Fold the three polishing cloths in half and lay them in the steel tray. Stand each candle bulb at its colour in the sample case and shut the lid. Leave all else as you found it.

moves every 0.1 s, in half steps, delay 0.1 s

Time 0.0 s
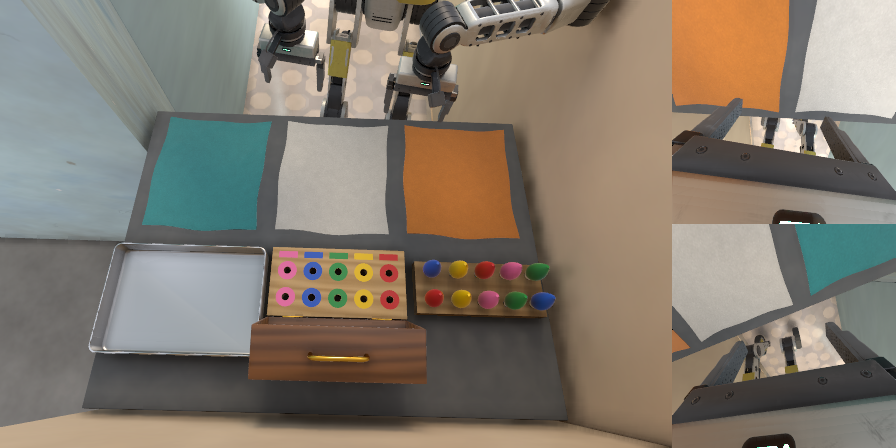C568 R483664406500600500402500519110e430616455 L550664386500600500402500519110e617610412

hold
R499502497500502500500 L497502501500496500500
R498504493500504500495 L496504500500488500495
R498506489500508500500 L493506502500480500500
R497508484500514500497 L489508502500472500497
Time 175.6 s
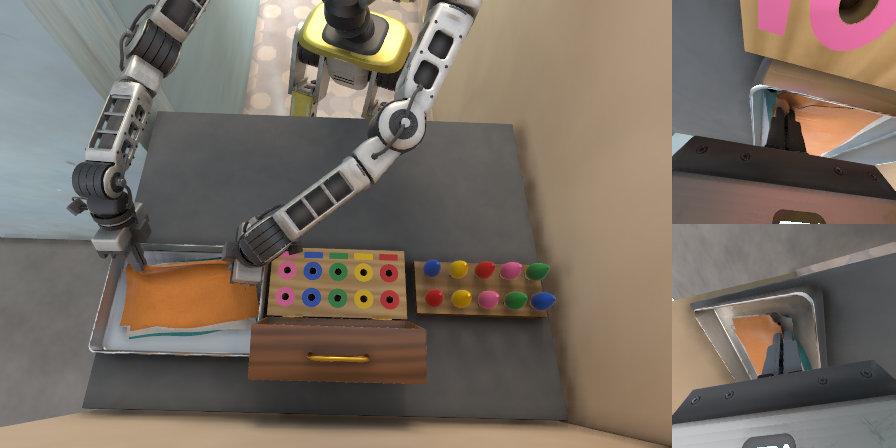C568 R405687303499589455502545589002e416636400 L452691306453588501497500400002e532630351

R500476494494500500500 L499462485474500501500e540496483
R499472491491500501500 L500458483472500500500
R503466486487500500500 L502454477470500500500
R504462484485500499500 L502452473470500502500
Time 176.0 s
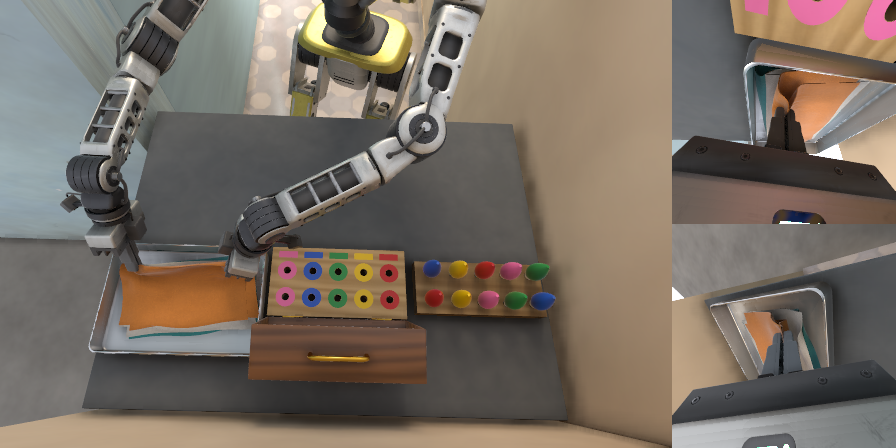C568 R405681302498586450502550586002e414636401 L452682302452587485498481402002e540628347

R501460481483500500500 L502452473471500502500
R501456475480500501500 L501452468471500502500
R502454471478500501500 L501452468470500500500
R502452467477500500500 L502450467470500500500
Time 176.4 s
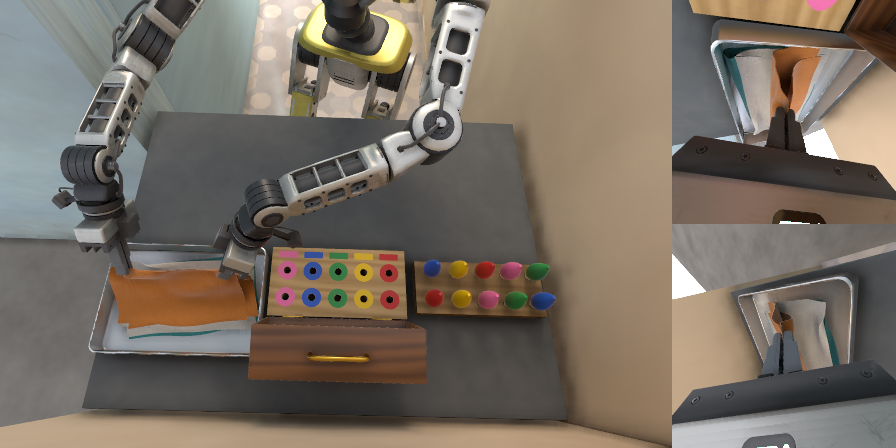C568 R405672297498579439502561579002e412635402 L452672296451581466498460408002e545624344

R501450464477500500500 L502452465470500500500
R502450460477500500500 L502452460472500500500
R503452458474500501500 L500452460472500500500
R503456456474500501500 L501454456472500500500
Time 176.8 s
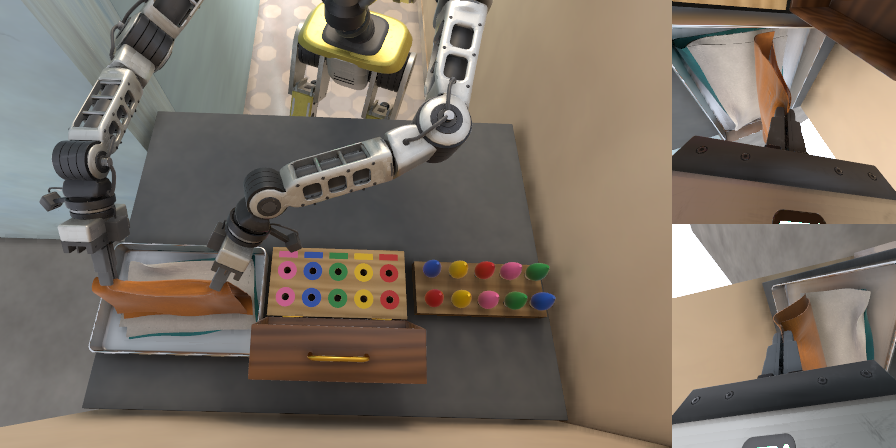C568 R405662289498567426502574567002e412634401 L453661288451571450498441419002e546619343

R502460454474500501500 L502460454474500501500
R500472449474498501500 L502472448476500502500
R500488447477500500500 L500488447476500502500
R500498455481500499500 L500498455480500501500
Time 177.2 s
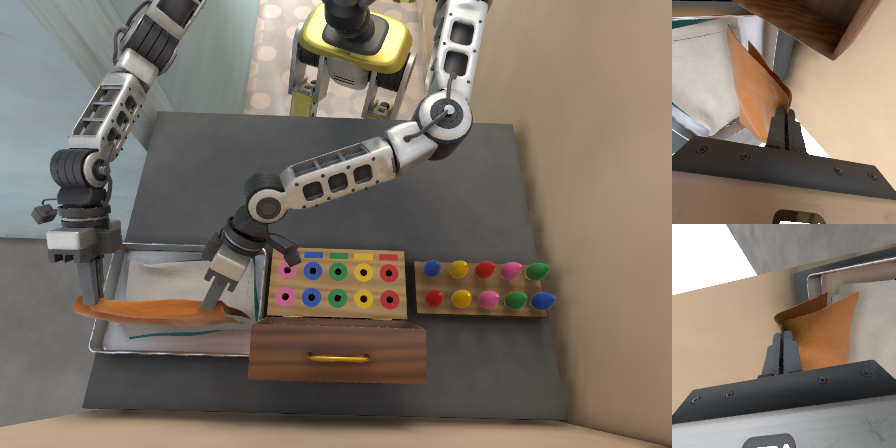C568 R405654278498551414501586551002e416632397 L453654277451560437498427432002e546617342

R499500468487500501500 L497502467487500500500
R498502482493500502500 L498500482492500499500
R500500494
hold
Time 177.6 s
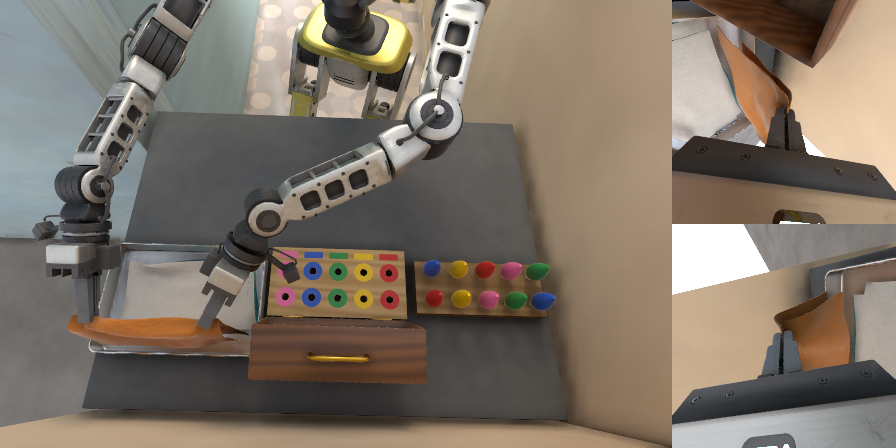C568 R405654272498544410501590544002e422629392 L453654271451554432498421438002e543618343

hold
hold
hold
hold
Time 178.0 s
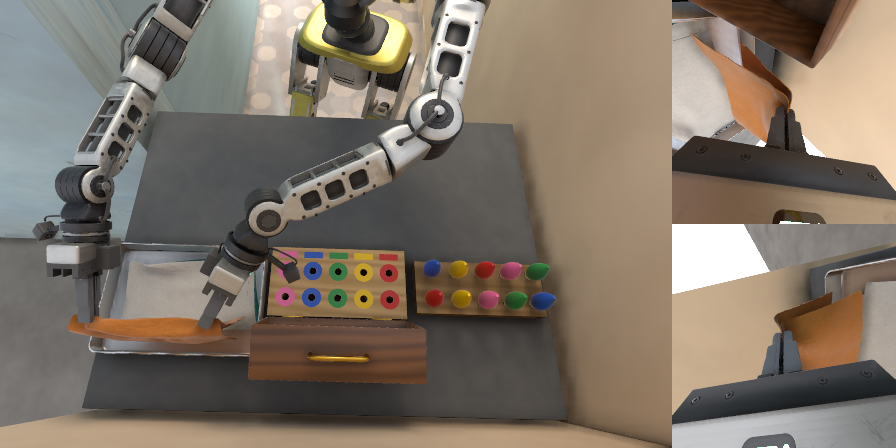C568 R406654272498544410501590544002e423629392 L453654271451554432498421438002e543618343

L500500500
hold
hold
hold
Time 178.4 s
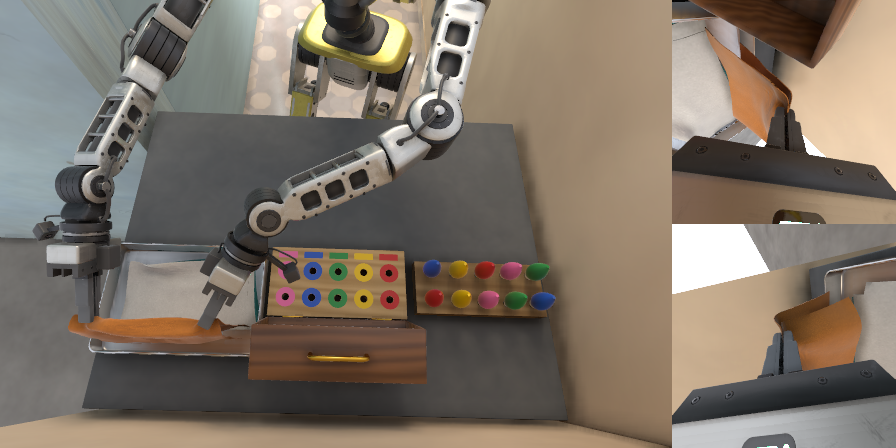C568 R406654272498544410501590544002e423629392 L453654271451554432498421438002e543618343

hold
hold
hold
hold
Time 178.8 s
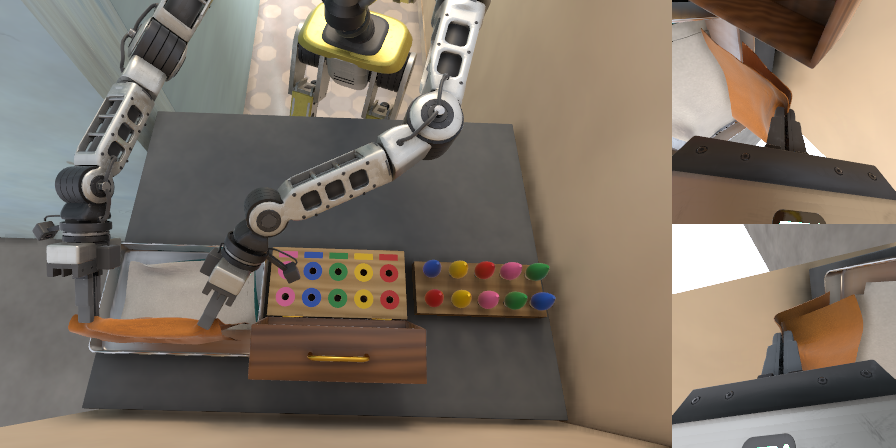C568 R406654272498544410501590544002e422629392 L453654271451554432498421438002e543618343

hold
hold
hold
hold
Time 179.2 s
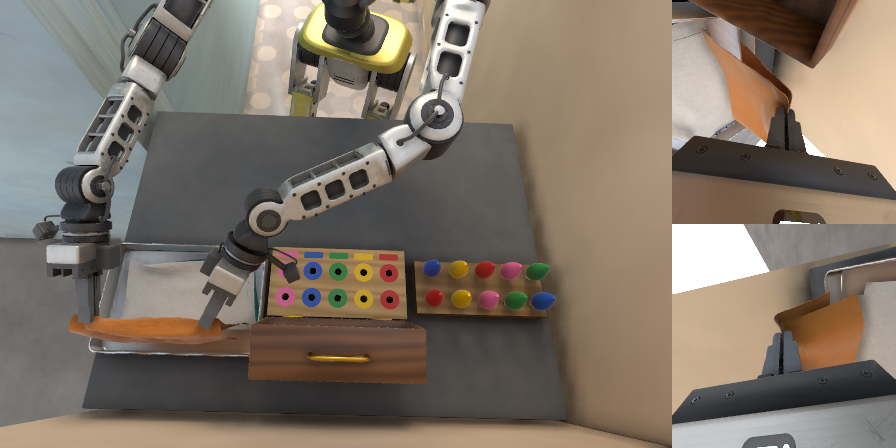C568 R406654272498544410501590544002e422629392 L453654271451554432498421438002e543618343

hold
hold
hold
hold
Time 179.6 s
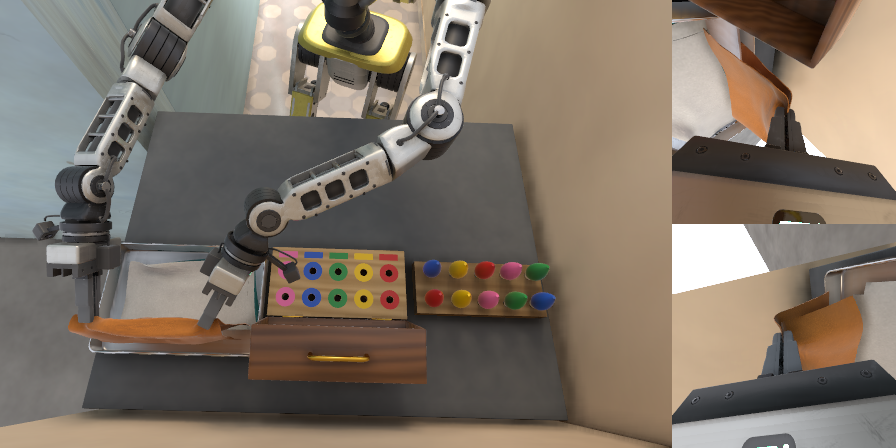C568 R406654272498544410501590544002e422629392 L453654271451554432498421438002e543618343

hold
hold
hold
hold
R500494500 L500496500
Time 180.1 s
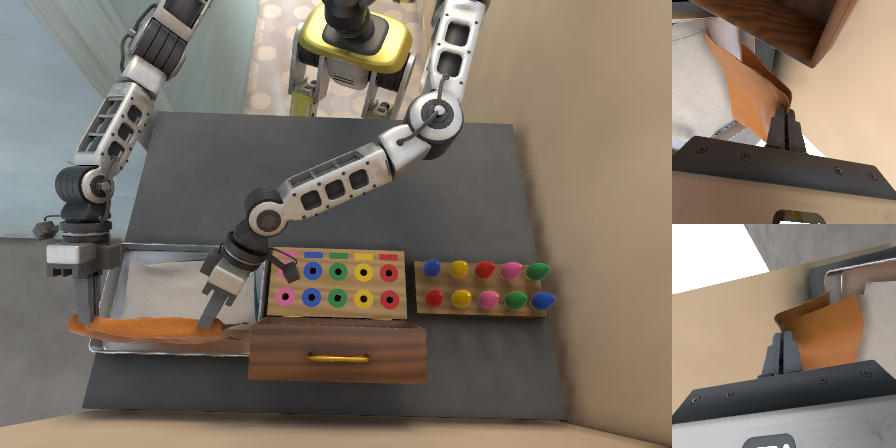C568 R406654272498544410501590544002e422629392 L453654271451554432498421438002e543618343

R501488498 L501490498
R500482496 L500482496
R500480496503500499500 L500480496
R499482497 L500482496
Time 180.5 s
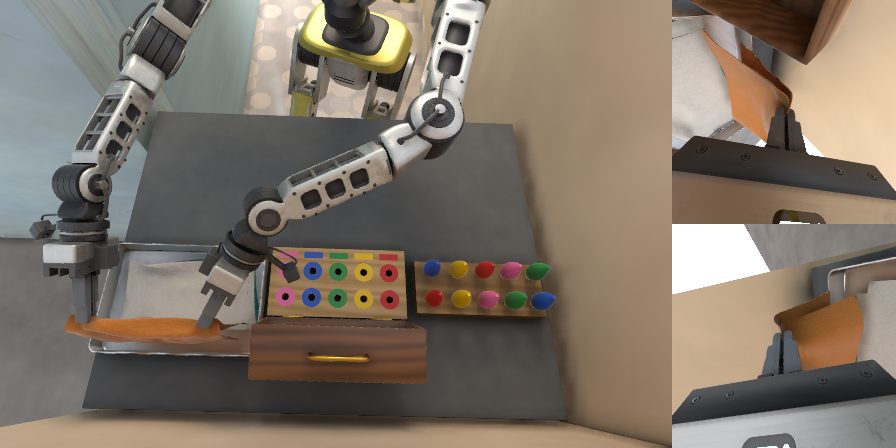C568 R406652272498544410501590544002e422628392 L453652271451554432498421438002e543617343

R501486498502500501500 L501486498
R501494498
hold
L501500498
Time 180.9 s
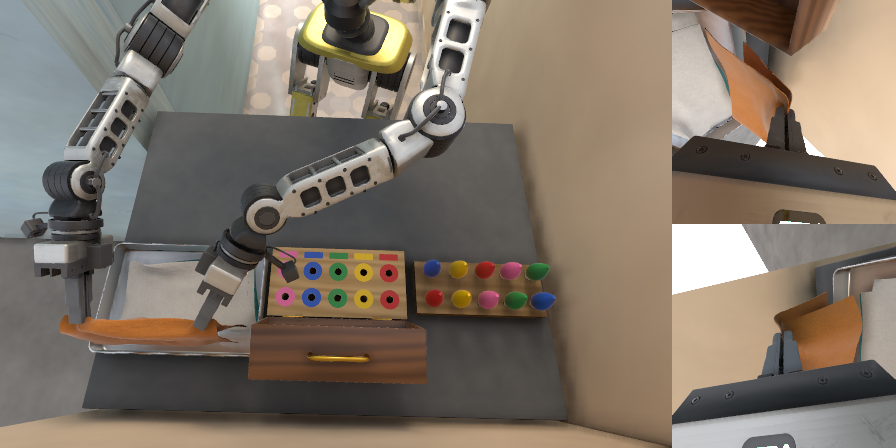C568 R405649271498546411501589546002e423625391 L453649270451554432498421438002e543615343

hold
hold
hold
hold
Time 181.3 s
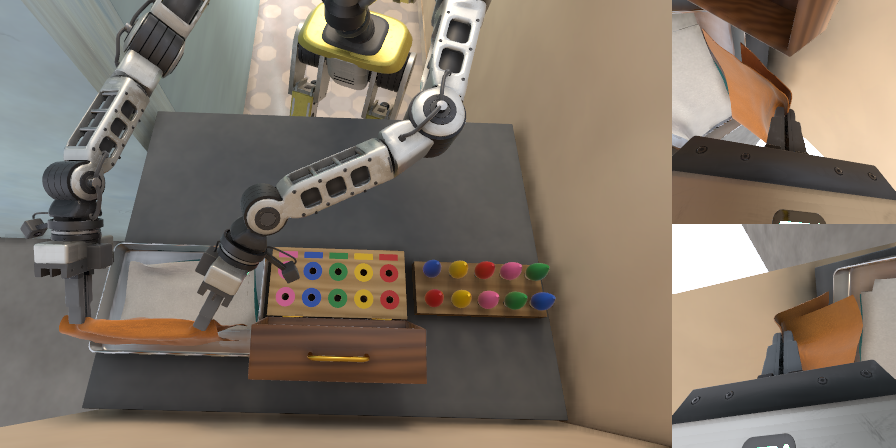C568 R405649271498546411501589546002e423625391 L453649270451554432498421438002e543615343

hold
hold
hold
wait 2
R499506497498500499500 L500506494
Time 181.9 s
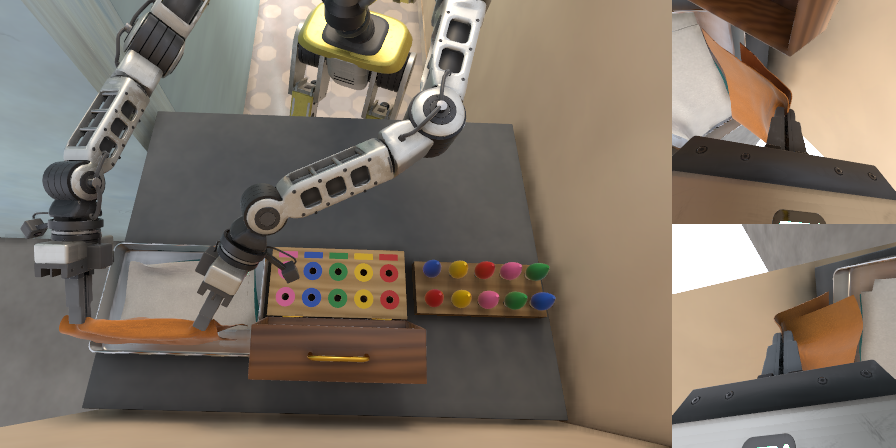C568 R405649271498546411501589546002e423625391 L453649270451554432498421438002e543615343

R498514493496500500500 L500516489
R498526493492500499500 L500526487497500501500
R498532495491500501500 L502532490
R498536499494500500500 L500536494
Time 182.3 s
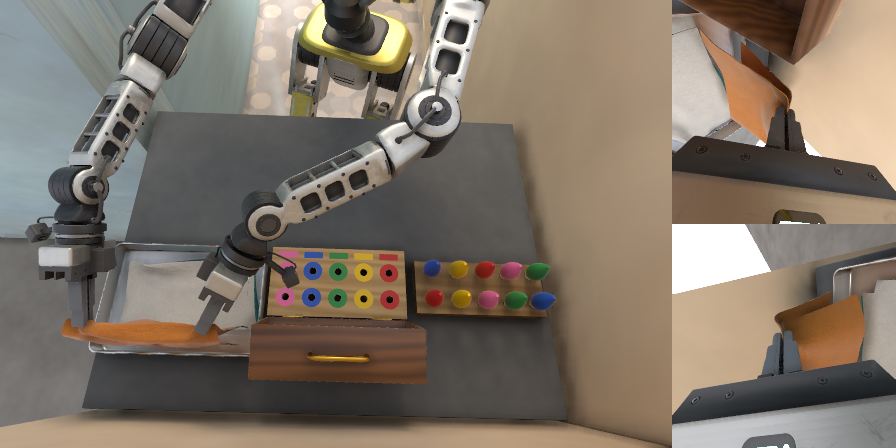C568 R405652270498543410501590543002e425626390 L453652268451554432499421439002e541617344

R499534504498500499500 L499534502
R498530516508500501500 L502530518503500499500
R502522530517500500500 L501524532504500500500
R499524536522502499500 L502522535509500499500
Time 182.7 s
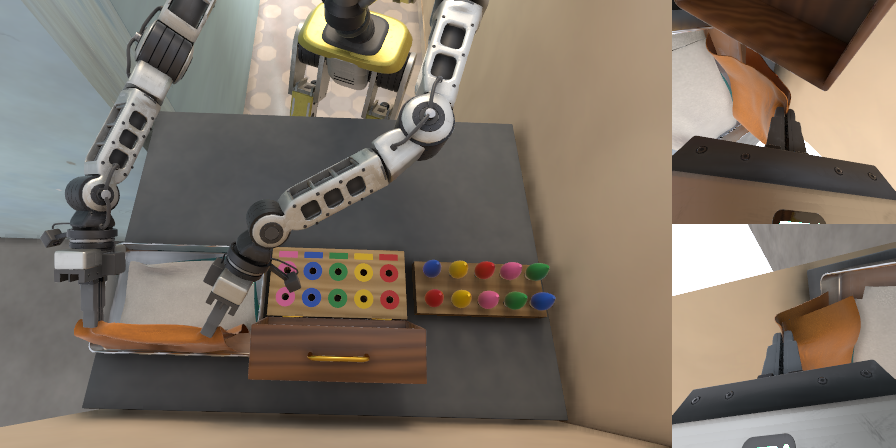C568 R405660271498543410500590543002e425629390 L453659269451554432499421439002e541620344

R500528534522502499500 L501526532511500500500
R502530530520500499500 L500530530511500500500
R500530530520500499500 L500530530511500500500
R500530528519500501500 L500530528513500500500
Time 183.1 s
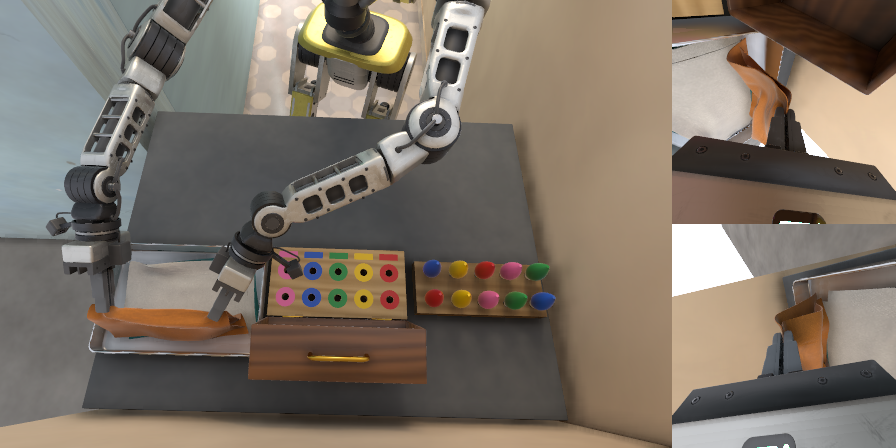C568 R405665279498556417501583556002e420633395 L453665276451559436498426433002e544623344

R500530530519500501500e497510508 L502530529513500500500
R500532530518500498500 L502530530513500499500
R502530530518500498500 L499530532513500499500
R500530530519500501500 L499530532513500500500
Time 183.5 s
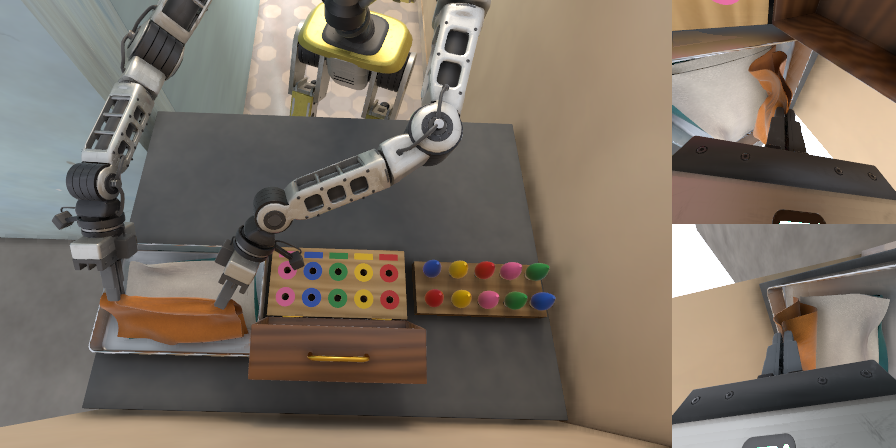C568 R405672285498567426502574567002e418634397 L453671283451565441498432426002e545625344

R502530530519498501500 L500530530513500500500
R502528530517500500500 L502530529515500499500
R499528532517500500500 L501528532515500499500
R499528532519500501500 L501528532515500499500
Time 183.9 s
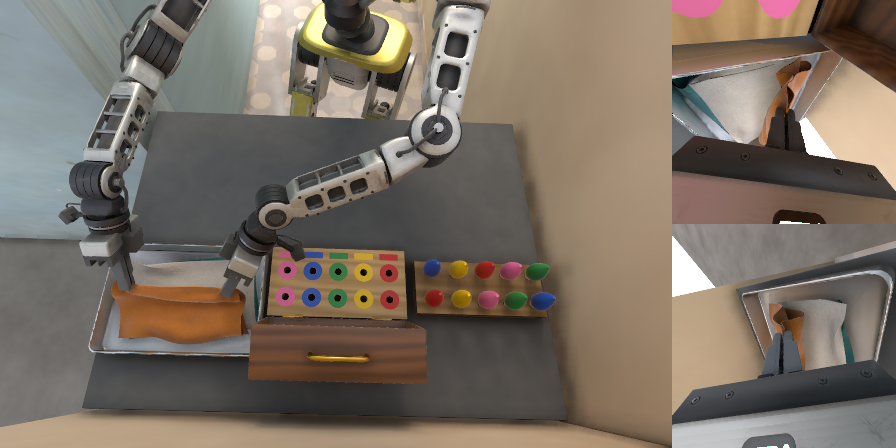C568 R405678292498576436502564576002e417635399 L453678289451570448498440420002e546628345

R501528532520500499500 L501528532515500499500
R501526532520500499500 L501526532515500499500
R501524532520500499500 L501524532515500499500
R500518528515500499500 L500520528511500500500
